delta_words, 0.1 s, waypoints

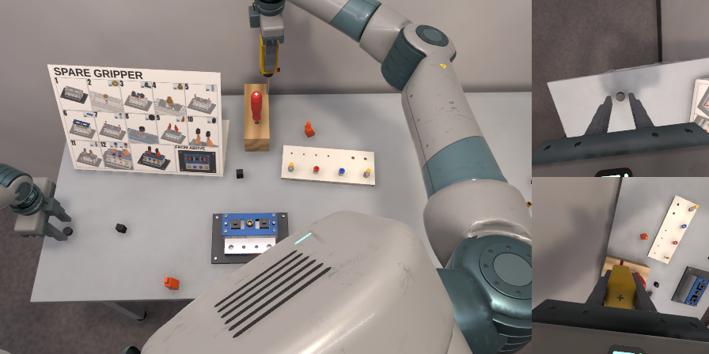R 14 808 733, 0 100 1, 13 1 -99, 42. L -509 1017 357, 0 100 0, -2 0 100, 39. Base. Camera 1053, 1 90 44, 100 -1 0

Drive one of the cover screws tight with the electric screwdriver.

R right 51 up 7 near 42 tipnear 1 ccw 12 close 10 L right 2 up 1 ccw 1 B500500500
